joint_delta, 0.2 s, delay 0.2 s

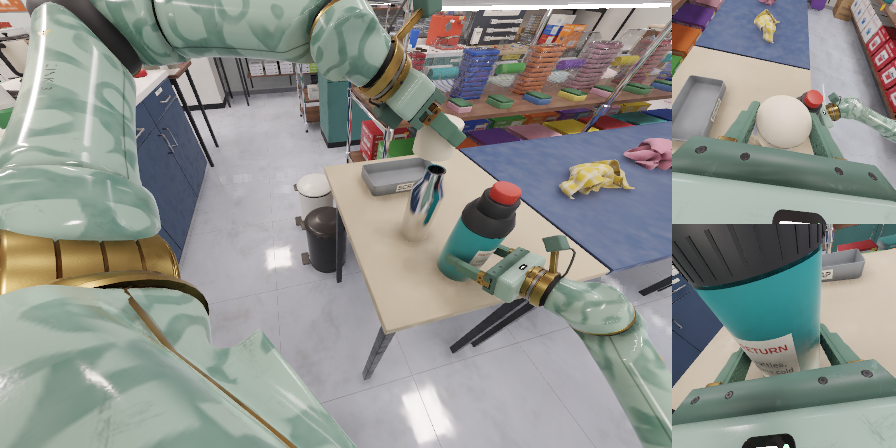R joints 55 20 -49 84 -102 49 -63, 591 48 65, 25 92 -31, 96 -26 0, 85. L joints -30 121 58 122 -101 43 20, 553 174 316, 65 -50 -57, -60 -80 0, 65. Torso joints 234. Base. Camera 171 55 468, 51 47 -72, 68 -74 0

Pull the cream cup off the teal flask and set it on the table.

R502499498499498501503490 L518457488506530519437490 B500500500
